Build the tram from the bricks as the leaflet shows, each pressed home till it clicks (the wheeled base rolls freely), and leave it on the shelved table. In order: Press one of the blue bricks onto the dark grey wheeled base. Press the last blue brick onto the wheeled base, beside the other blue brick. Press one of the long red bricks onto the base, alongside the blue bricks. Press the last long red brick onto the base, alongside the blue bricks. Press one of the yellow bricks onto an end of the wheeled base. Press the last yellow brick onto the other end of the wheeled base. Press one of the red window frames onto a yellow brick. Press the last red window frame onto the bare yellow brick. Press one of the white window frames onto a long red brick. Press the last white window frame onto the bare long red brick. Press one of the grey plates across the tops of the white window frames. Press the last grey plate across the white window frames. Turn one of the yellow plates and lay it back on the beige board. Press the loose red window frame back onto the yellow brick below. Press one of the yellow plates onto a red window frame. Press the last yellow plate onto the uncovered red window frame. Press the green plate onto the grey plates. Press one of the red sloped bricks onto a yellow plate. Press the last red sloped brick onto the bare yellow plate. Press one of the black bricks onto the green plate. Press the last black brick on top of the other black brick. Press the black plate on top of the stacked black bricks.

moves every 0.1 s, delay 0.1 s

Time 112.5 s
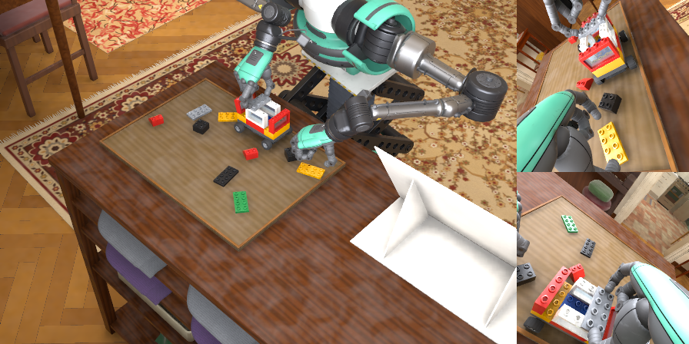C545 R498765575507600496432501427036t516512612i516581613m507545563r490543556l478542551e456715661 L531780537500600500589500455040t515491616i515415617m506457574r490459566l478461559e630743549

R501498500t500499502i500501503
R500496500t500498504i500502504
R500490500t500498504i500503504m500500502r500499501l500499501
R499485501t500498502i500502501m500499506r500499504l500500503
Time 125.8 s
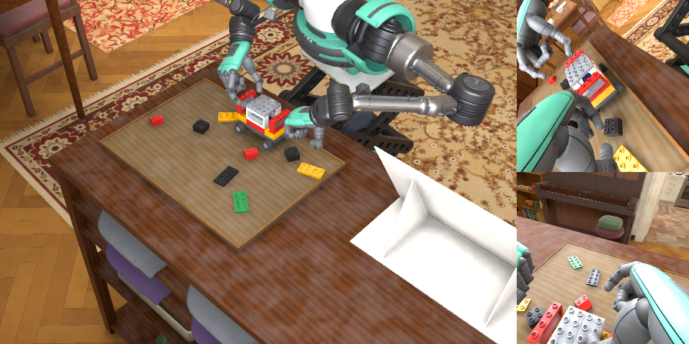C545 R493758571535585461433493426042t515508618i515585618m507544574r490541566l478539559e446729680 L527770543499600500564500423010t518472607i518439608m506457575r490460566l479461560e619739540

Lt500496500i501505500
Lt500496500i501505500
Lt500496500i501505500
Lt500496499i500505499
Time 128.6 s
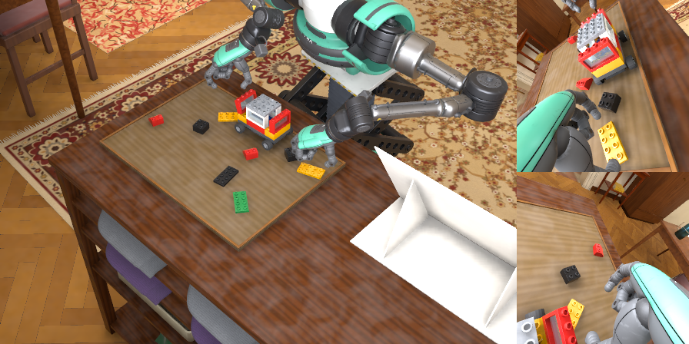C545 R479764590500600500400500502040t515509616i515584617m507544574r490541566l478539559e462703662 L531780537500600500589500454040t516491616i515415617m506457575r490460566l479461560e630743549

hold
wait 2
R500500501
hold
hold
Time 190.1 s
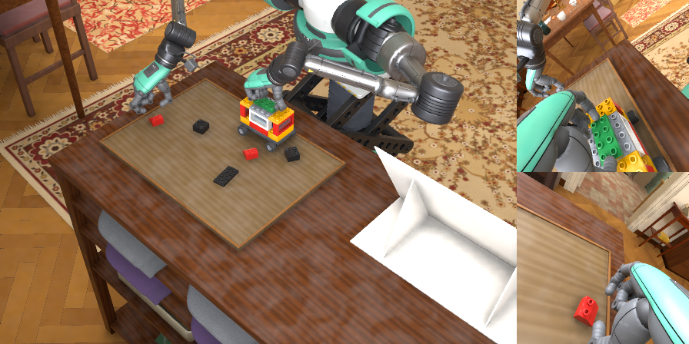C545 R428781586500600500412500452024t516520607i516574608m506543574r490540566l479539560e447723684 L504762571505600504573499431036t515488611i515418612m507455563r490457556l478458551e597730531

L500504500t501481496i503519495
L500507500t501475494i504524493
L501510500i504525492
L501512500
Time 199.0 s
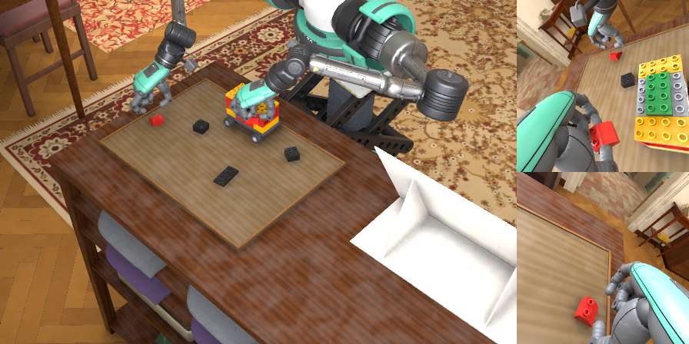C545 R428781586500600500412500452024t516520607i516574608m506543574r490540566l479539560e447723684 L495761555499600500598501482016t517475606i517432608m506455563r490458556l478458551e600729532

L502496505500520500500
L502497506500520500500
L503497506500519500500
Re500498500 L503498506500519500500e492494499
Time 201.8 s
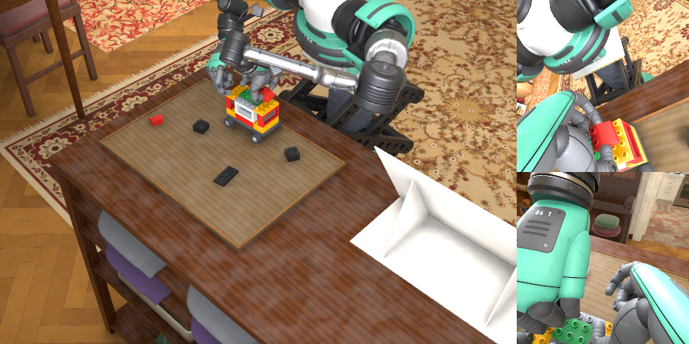C545 R485758576535585461433494426024t516520607i516574608m506543574r490540566l479539560e446724690 L503757571499600500439500421016t517475606i517432608m506455563r490458556l478458551e563723532

L501508502499504500500
L501506500
L501503500500500500500
L500501500
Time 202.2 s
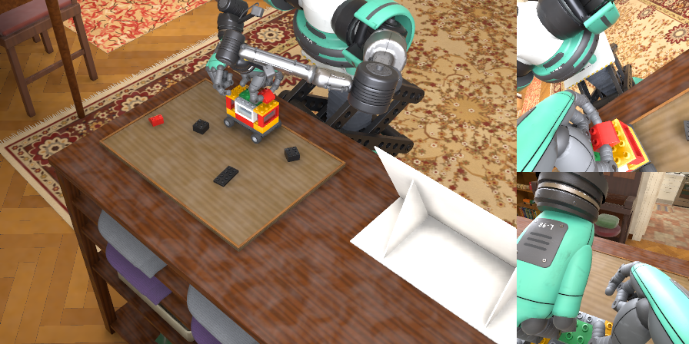C545 R485758576535585461433494426024t516520607i516574608m506543574r490540566l479539560e446724690 L503759572500600500432500427016t517475606i517432608m506455563r490458556l478458551e561724533

R500501500
L500502500
R501501498 L500506499500499499500
R501502497 L500509497501499498500
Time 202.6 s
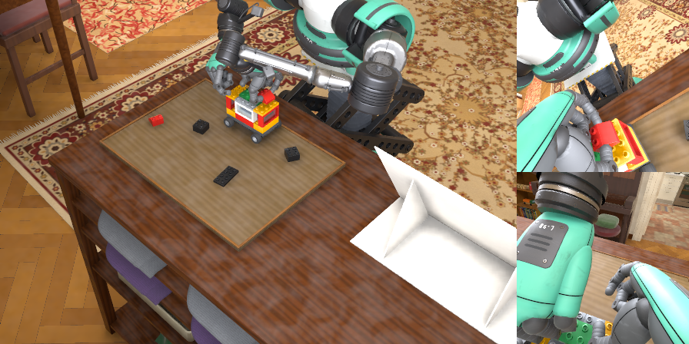C545 R485758576535585461433494426024t516520607i516574608m506543574r490540566l479539560e446724690 L503760572501600500432500426016t517475606i517432608m506455563r490458556l478458551e561724533

R500504497 L500509498
R500506499 L500508500
L500505501
L500503501
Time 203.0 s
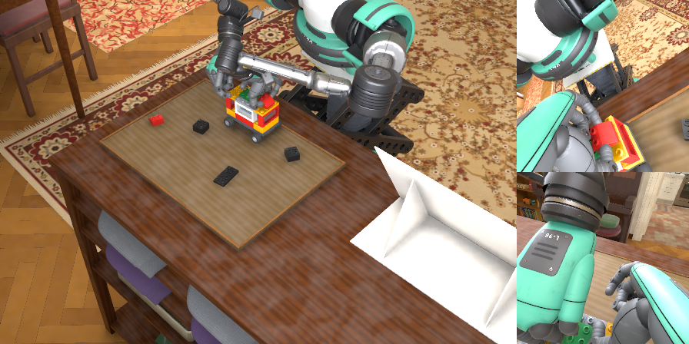C545 R485760575535585461433494426024t516520607i516574608m506543574r490540566l479539560e446725689 L503763572502600501433502426016t517475606i517432608m506455563r490458556l478458551e561726532

R500501500 L499503501
L500504501
L500504500
Lt501495499r500499500
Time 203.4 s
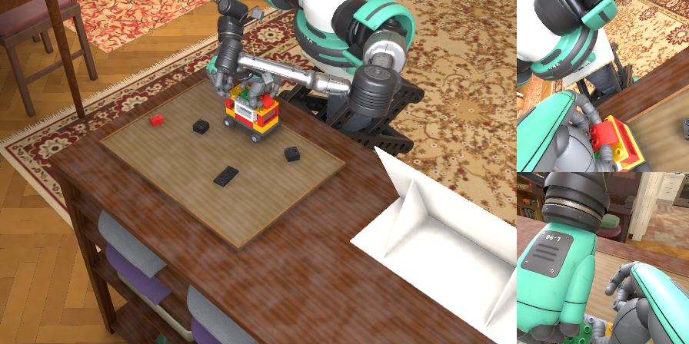C545 R485760575535585461433494426024t516520607i516574608m506543574r490540566l479539560e446725689 L503763572502600501433502426016t517475606i517432608m506455563r490458556l478458551e561726532

hold
hold
hold
L500500500e500494501
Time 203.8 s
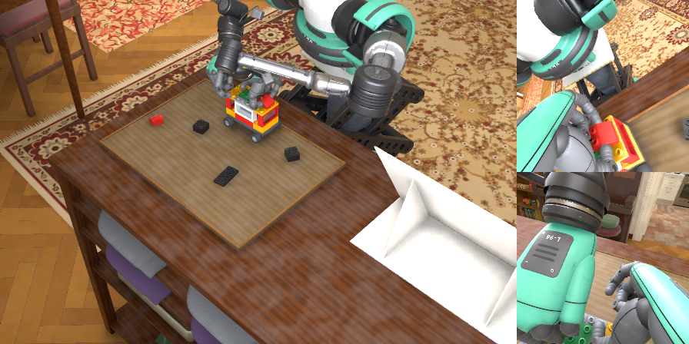C545 R485760575535585461433494426024t516520607i516574608m506543574r490540566l479539560e446725689 L503763572502600501433502426016t517475606i517432608m506455563r490457556l478458550e561726532

L500497500
L500497499501500500500
L501499499
L501502500501500500500
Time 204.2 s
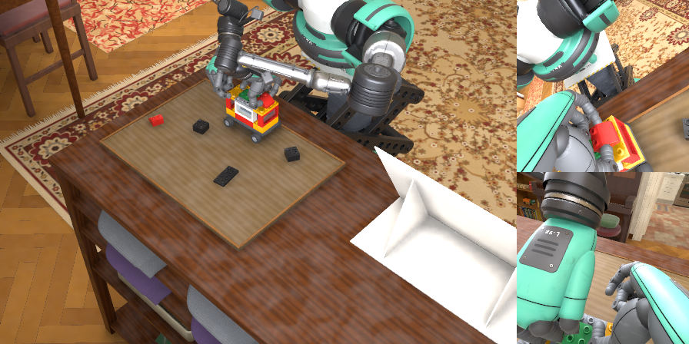C545 R485760575535585461433494426024t516520607i516574608m506543574r490540566l479539560e446725689 L503762572502600502433502426016t518475607i517433608m506455563r490457556l478458550e561724533

L500503500
L500503500
L500503501
L500503501
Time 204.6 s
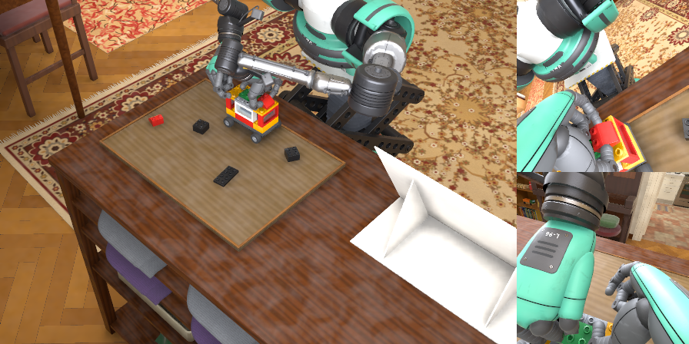C545 R485760575535585461433494426024t516520607i516574608m506543574r490540566l479539560e446725689 L503763572502600502433503426016t518475607i517433608m506455563r490457556l478458550e561725532

L500504500
L500504500
hold
hold
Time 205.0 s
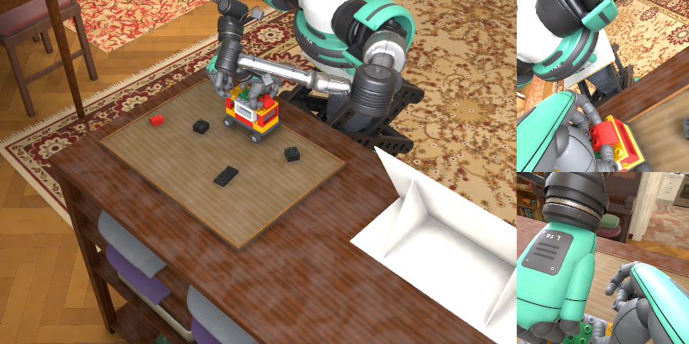C545 R485760575535585461433493426024t516520607i516574608m506543574r490540566l479539560e446725689 L503763572502600502433503426016t518475606i517433608m506455563r490457556l478458550e561725532

hold
L500500500
L500497500
L501497500502501502500
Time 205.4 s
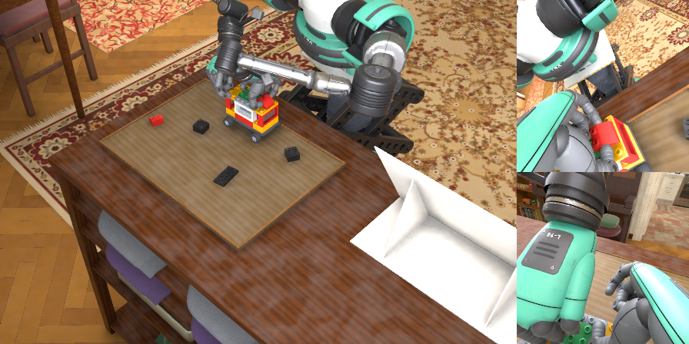C545 R485760575535585461433494426024t516520607i516574608m506543574r490540566l479539560e446725689 L503763572502600502433503426016t518475607i517433608m506455563r490457556l478458550e561725532

L501500501503501503500
hold
L500503500
L499503500
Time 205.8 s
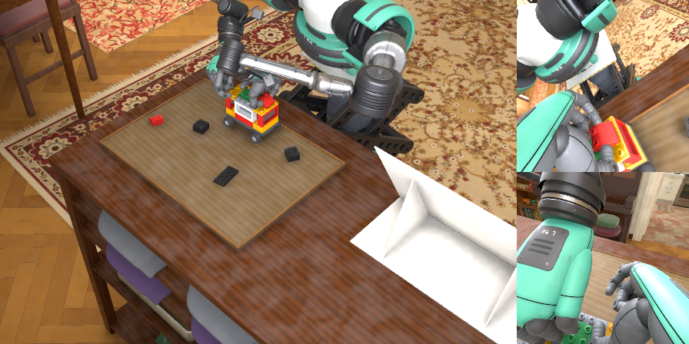C545 R485760575535585461433494426024t516520607i516574608m506543574r490540566l479539560e446725689 L503762572499600505432503427016t518475607i517433608m506455563r490457556l478458550e562726532

L499503501
L500503501
L501504500
hold
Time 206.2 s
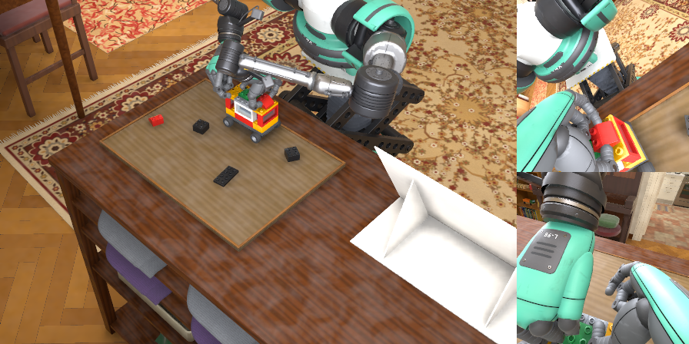C545 R485760575535585461433494426024t516520607i516574608m506543574r490540566l479539560e446725689 L503763572499600505432503427016t518475607i517433608m506455563r490457556l478458550e562726532

L500503501
L500503501
hold
hold
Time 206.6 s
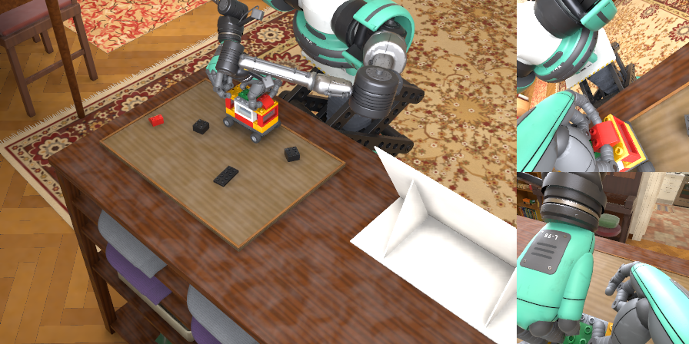C545 R485760575535585461433494426024t516520607i516574608m506543574r490540566l479539560e446725689 L503763572499600505432503427016t518475607i517433608m506455563r490457556l478458550e562726532

R500505501 Lt500493498i502509496l501500501
R499508501 L501504500t500487496i502513494m500500501r500500501l501501501
R499509501 L500507500t501483494i503517492
R500509500 L500510500i503517492m500499500
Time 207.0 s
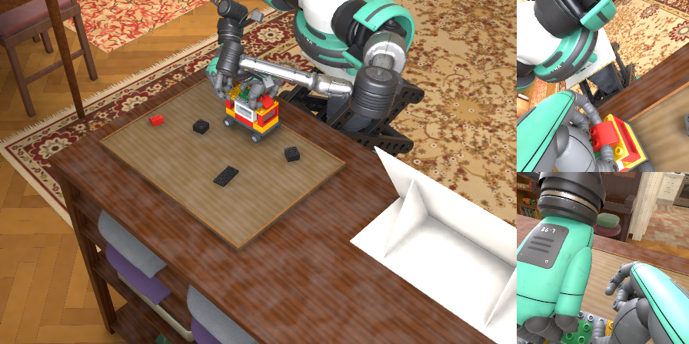C545 R485762575535585461433493426024t516520607i516574608m506543574r490540566l479539560e446726689 L503763572499600505432503427016t518475607i517433607m506455564r490457557l478458551e562726532

R500506500 L500512500r500500499
L500511500m500500499l500499500
L500511500500500500500
L500512500
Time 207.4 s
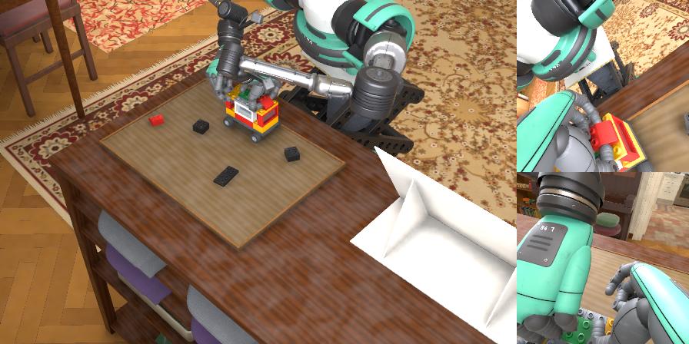C545 R485763576535585461433493426023t517521606i516574608m506543574r490540566l479539560e445727689 L503764572499600505432502427016t518475606i518433607m506455563r490457556l478458551e562727532

hold
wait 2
R500499499t499499501e501494501 L501507500
R500494499e502491500 L501503500t500487496i502513495
R498490499e502491501 L501501500t500496499i501505499
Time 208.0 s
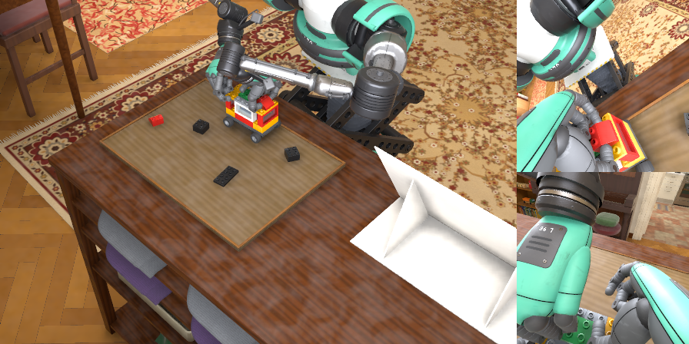C545 R485763576535585461433494426023t517520606i516574608m506543574r490540566l479539560e446726689 L503764572498600504432502427016t518475606i517433607m506455563r490457556l478458551e562727532

R495490501501501501500 L500501500t500501500i500500499
R483494503505503502500 L500500501t500502500i500499500
R470501505508505504500 L500499501t500503499i500498499
R461506506510506505500 L500493500t500503500i500497500
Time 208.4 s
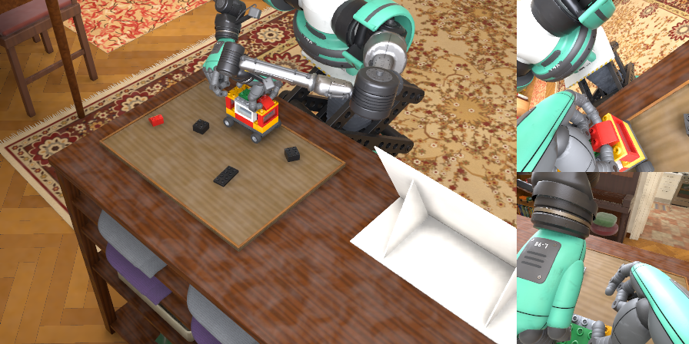C545 R481759576533587463432495427024t516520607i516574608m506543574r490540566l479539560e446723690 L503764572499600505432502427018t518476606i517432607m506455563r490457556l478458551e562727532

R457510507511507506500 L500485500t500502500
R456514507512508507500e502493499 L501481499500499500500i499497500m500501502r500501502l500501501e500489502
R457516506511508507500e502493496 L502482498500497500500t499501500m500501506l500502503e503488502
R458517506511508507500e501496496 L506489494500491499500i499498500r500502506l501502506
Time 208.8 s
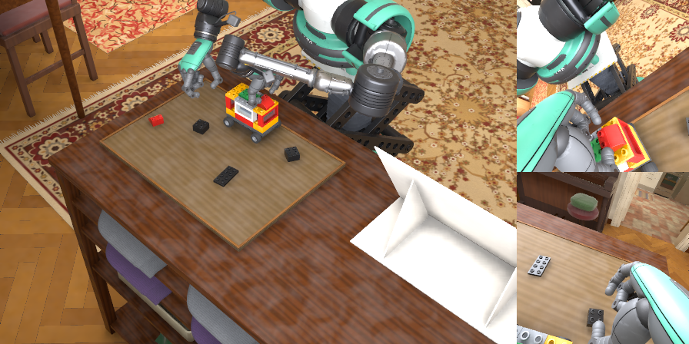C545 R463763580523594475425501434024t516520607i516574608m506543574r490540566l479539560e447722691 L503758572499600505432503427022t518479606i517429607m506455563r490457557l478458551e562724532

R458519507511508507500e501498493 L509498489500486499500m500500506r500501504l500501504
R458520506510509508500e501499491 L510503486500483499500m500500506l500500502
R458519506509509508500e501500490 L511505485499481499500r500500502l500500502
R461520506509507508500e501501489 L511507486499481499500
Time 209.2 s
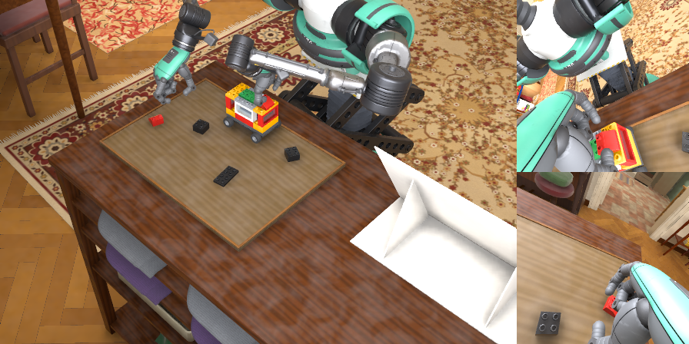C545 R444771583510599489417502444024t516520607i516574608m506543574r490540566l479539560e447721688 L506756568499600504447503415023t517480606i517427607m506456571r490459562l478460556e569724531

R466521505508506507500e501502488 L511508486500481499500m500500501r500500502
R479519503505505505500e500504493 L511512486500481499500r500500502l501500501
R491515501e500502496 L511514486499482499500r500500502
R497508501 L512515486499482499500
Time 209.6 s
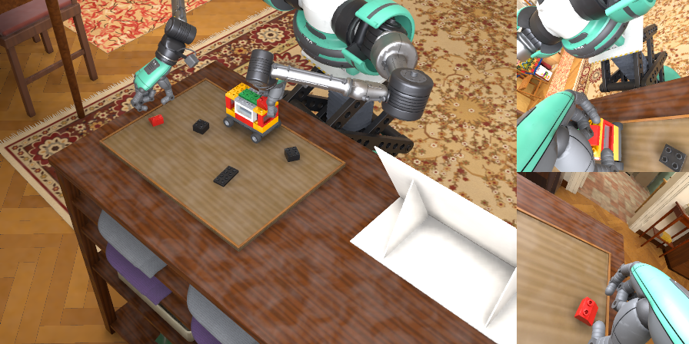C545 R429779586501600500412501452024t516520607i516574608m506543574r490540566l479539560e447723684 L510759561500600503474503404023t517480606i517427607m506456574r490459564l478460558e581727530

L512516486499481500500l500501501
R501501500 L511521486499481500500
L511527486499482500500
L510530486499483500500
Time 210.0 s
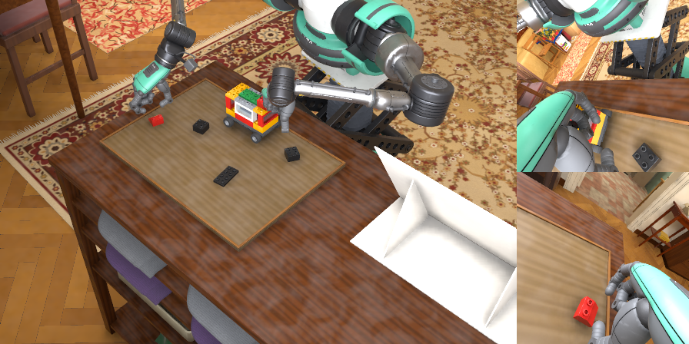C545 R428781586500600500412500453024t516520607i516574608m506543574r490540566l479539560e447723684 L515766555500600501502501400023t517480606i517427607m506456574r490459565l478461559e594731530

L509529488499484500500
L506525493500489499500
L503519497500495500500
L501511499
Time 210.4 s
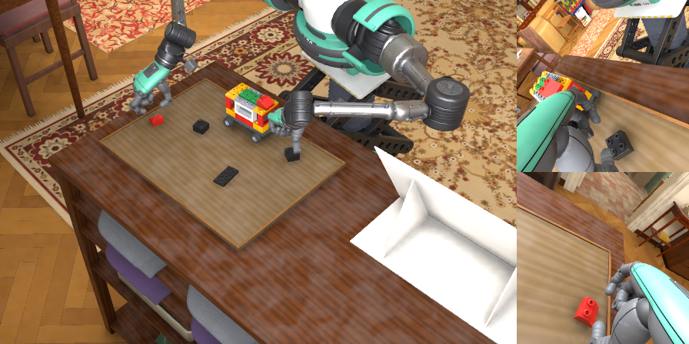C545 R429781586500600500412500453024t516520607i516574608m506543574r490540566l479539560e447723684 L519778550500600501524501403023t517480606i517427607m506456574r490459565l478461560e603736533

hold
hold
hold
R501505498 L500501500
R502509497
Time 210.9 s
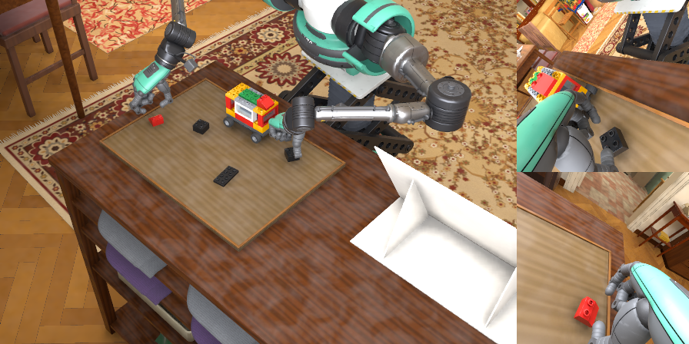C545 R428781586500600500412500453024t516520607i516574608m506543574r490540566l479539560e447723683 L519780550500600500526500403023t517480606i517427607m506456574r490459565l478461560e604737533

R502513497
R501515499
R500514500
R500511501t501503500i501497500
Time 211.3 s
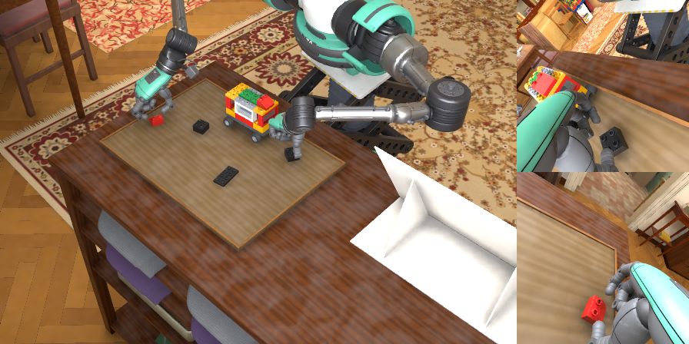C545 R429786585500600500412500452024t516520607i516574608m506543574r490540566l479539560e447725682 L519781550500600500526500403023t517480606i517427607m506456574r490459565l478461560e604737533

R500507500t501506500i501495500
R500504500i501495500
Ri500495500
Rt500497500i500499500
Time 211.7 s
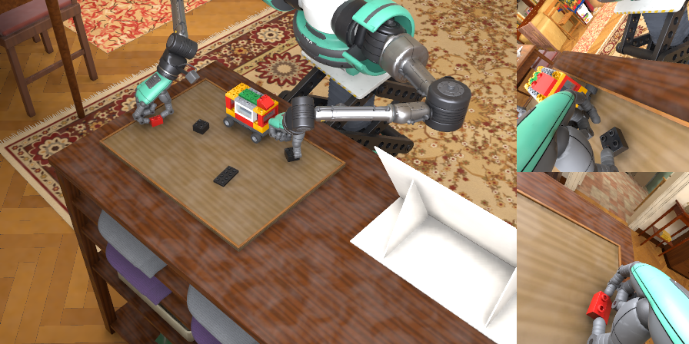C545 R429789585500600500412500453017t517524607i517569608m506543574r490540566l479539560e446727682 L519781550500600500526500403023t517480606i517427607m506456574r490459565l478461560e604737533

Rt500499499i500498499m500500499r500500499l500500499
Rt500503498i501496498m500500497r500500497l500500498
Rt500505498i501494497l501500497
Rm500500497r500500497
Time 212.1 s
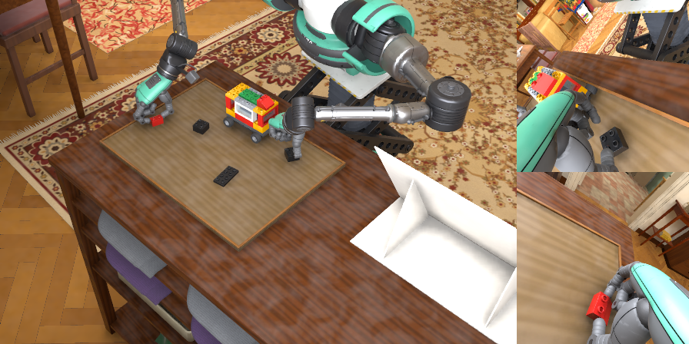C545 R429789585500600500412500453016t517524606i517567607m507543572r490540564l478539558e446727682 L519781550500600500525500403023t517480606i517427607m506456574r490459565l478461560e604737533

Rt501506499i501493498m500500497r500500497l501501497
R500499500m500500497r500500497
R501495500m500500497r500500497l500500498
R503489500500499500500t500505498m500500497r500500497l500500498
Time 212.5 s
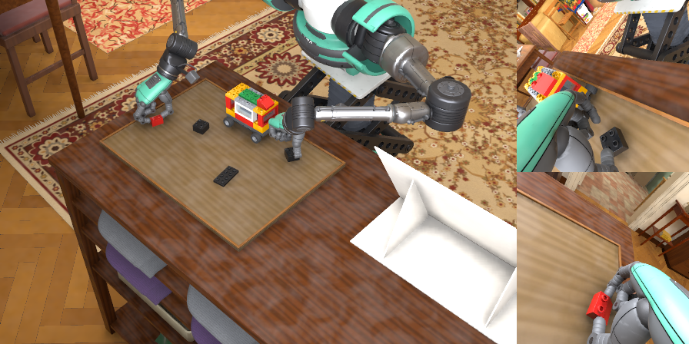C545 R429789585500600500412500453016t517525607i517567608m507543569r490540561l479540555e446727682 L519781550500600500525500403023t517480606i517427607m506456574r490459565l478461560e604737533

R507484501
R518479502500497500500m500500497r500501498l500501498e503485503
R531475502500495500500 L500499500t499503500i499497500
R539474502500493500500 L500487501t498509506i498491506
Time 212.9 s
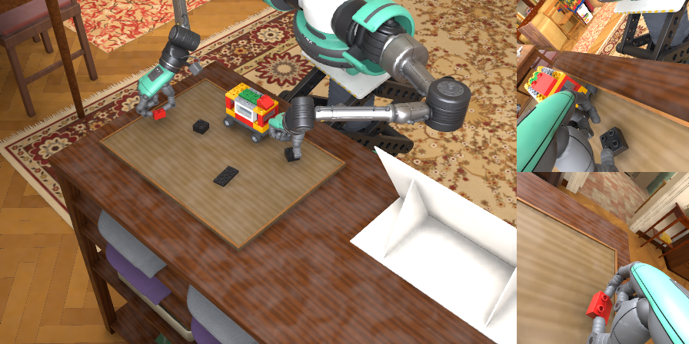C545 R433782585500600500413500450016t518525607i517567608m507543566r490540558l479540553e447723683 L519781550500600500526500403023t517480606i517427607m506456574r490459565l478461560e604737533

R542477502500493500500m500501498r500501499l500501499 L499474502499499500500t499512512i499486514
R543477502500493500500 L496463505498498502500t499513516i499488516
R544477503500492499500e506483498 L493457508497497503500t500507511e499497500
R544478503500492499500m500501499r499501499 L489455513496495505500
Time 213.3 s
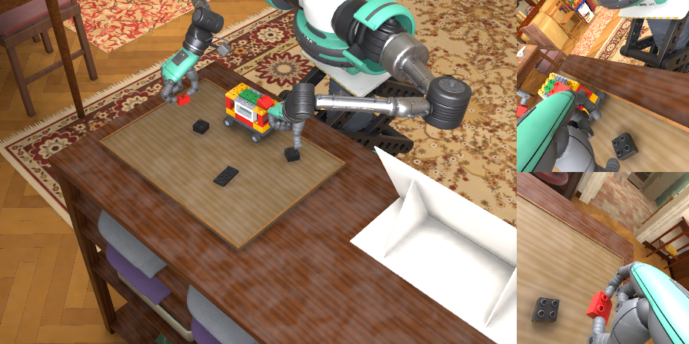C545 R450770586500600499419499442016t518525607i517567608m507544563r490541557l478541552e448718684 L518770551498600499527499404043t515492618i515412621m506456574r490459565l478461560e604735533

R544478503501492500500 L485459517495493507500
R545481502501492500500e504493496 L481469521493491509500t499501501e497483501
R545484502500492500500e508485491 L479480522493490510500i500499500
R541487502500493500500e510482491 L480492522493490511500t500502500
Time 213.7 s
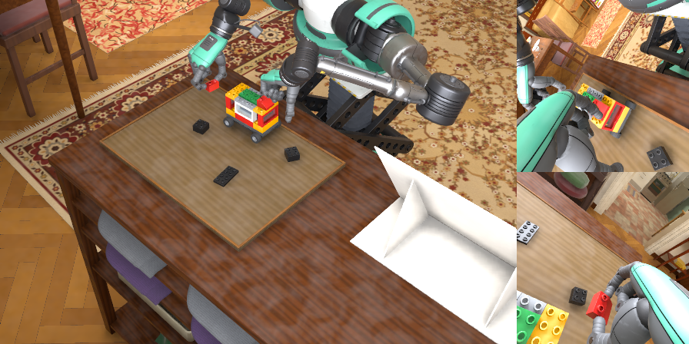C545 R470760587500600499426499432016t518525607i517567608m507545562r490542556l478542551e451712681 L511753557489599490537495407046t515495624i515411625m506456574r490459565l478461560e601731532

R535489502500494499500 L483502519494491510500
R522498501 L489508512497495507500
R509503500500499500500 L494509505499498503500
L498508501
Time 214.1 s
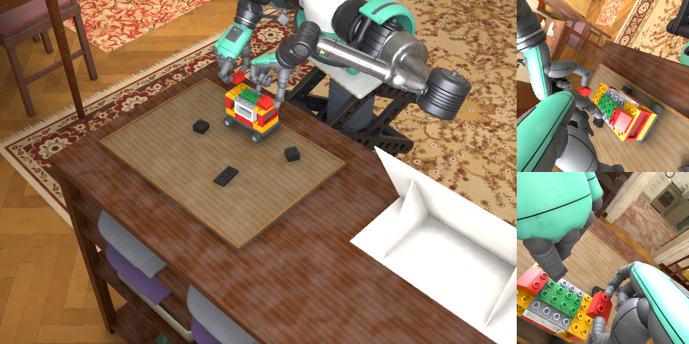C545 R484756587500600499432499426016t518525607i517567608m507545562r490542556l478542551e454707678 L504751565478595480549493413048t515497624i515410625m506456574r490459565l478461560e601729533

L500504501500500501500
L501501501
hold
R500503500 L500502500
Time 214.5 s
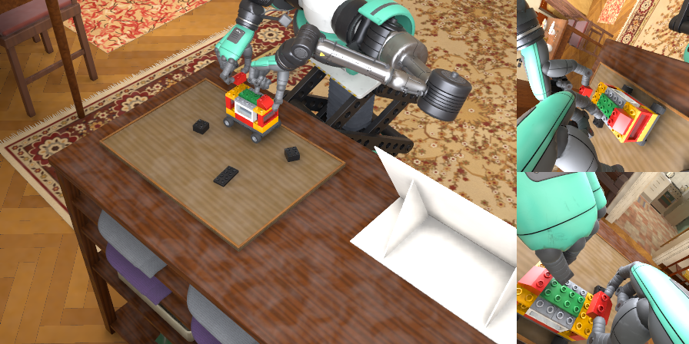C545 R485756587500600499432499426016t518525607i517567608m507545562r490542556l478542551e454707677 L503753565477595480549493413049t515497624i515410625m506456574r490459565l478461560e602729533

R499511500501498499500 L500507501
R498519500502497499500 L500511502
R498517500 L500509501
R500510499
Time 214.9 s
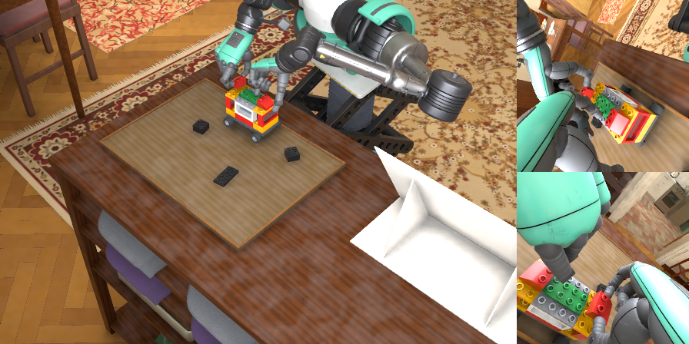C545 R484761587501600501434501425016t518525607i517567608m507545562r490542556l478542551e452710677 L503756566477595480549494413049t515497624i515410625m506456574r490459565l478461560e602730533

hold
R501502500
R501503500
R500505500
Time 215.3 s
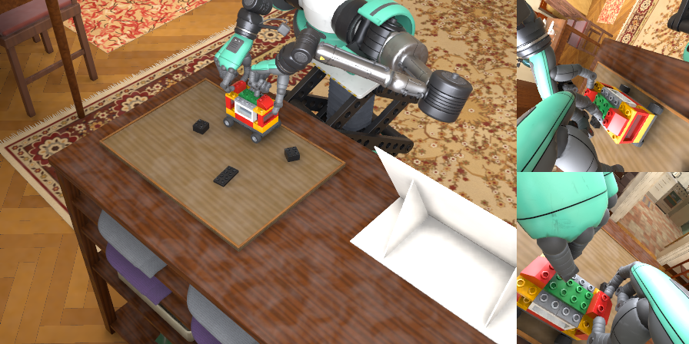C545 R485763587501600501434501425016t518525607i517567608m507545562r490542556l478542551e452710677 L504756566477595480549494413049t515497624i515410625m506456574r490459565l478461560e602730533

hold
hold
hold
R500499500
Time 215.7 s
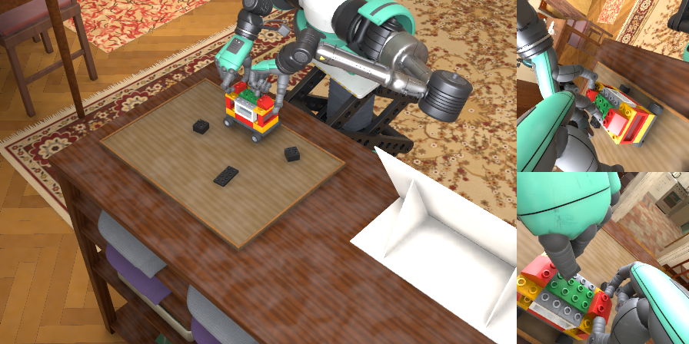C545 R485764587501600501434501425016t518525607i517567608m507545562r490542556l478542551e452711676 L504756566477595480549494413049t515497624i515410625m506456574r490459565l478461560e602730533

R500497500
R500497500499500499500
R500499500498499498500
R500501500498499499500
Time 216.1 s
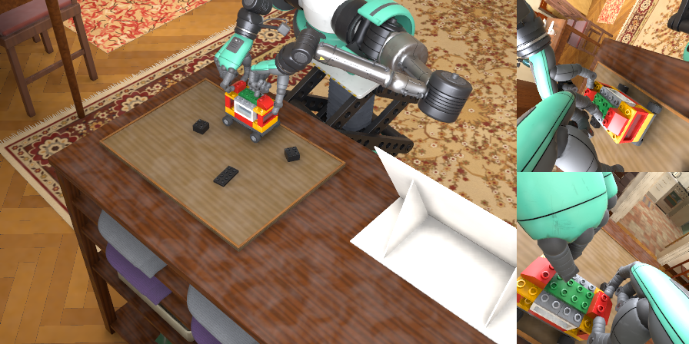C545 R485763587501600501434501425016t517525607i517567608m507545562r490542556l478542551e452711677 L503756566477595480549494413049t515497624i515410625m506456574r490459565l478461560e602730533

R500503500
hold
R501503500
R501503500
